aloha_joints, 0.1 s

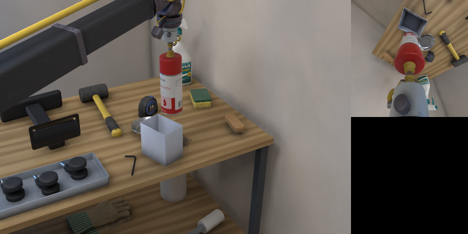R joints 66 97 242 220 0 -97 -32, 433 -852 298, 0 0 -100, 56 83 -1, 0. Torso joints 610. Camera -628 -309 794, 77 -40 -50, -47 -88 -1
[1.148, 1.700, 0.242, 0.220, -0.004, -1.697, -0.551, 0.00, 0.610]

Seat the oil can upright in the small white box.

[1.153, 1.704, 0.221, 0.199, -0.005, -1.703, -0.556, 0.00, 0.610]
